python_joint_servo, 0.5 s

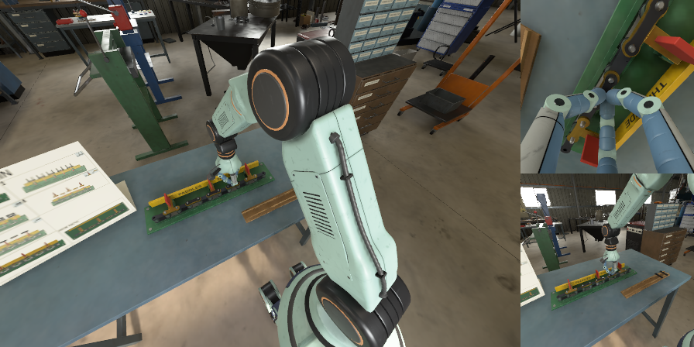R joints -9 26 102 2 47 8, 460 83 61, -5 4 -100, 100 -1 -5, 0, tips 0 -10 146, 6 4 146, -6 4 146. Torso joints 261. Base. Head -28 52. Camera 39 175 643, 54 -29 -79, -47 -88 0
arm.servo_j([-0.151, 0.447, 1.777, 0.028, 0.817, 0.145])
arm.gripper.move(0.000)
arm.move_thumb(0.000, -0.010, 0.146)
arm.move_index(0.006, 0.004, 0.146)
arm.move_middle(-0.006, 0.004, 0.146)
torso.move(0.261)
base.move(0.000, 0.000, 0.000)
head.move(-0.489, 0.907)

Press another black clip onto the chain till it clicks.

arm.servo_j([-0.150, 0.475, 1.776, 0.029, 0.791, 0.143])
arm.move_thumb(0.000, -0.004, 0.143)
arm.move_index(-0.003, -0.002, 0.140)
arm.move_middle(0.003, -0.002, 0.140)
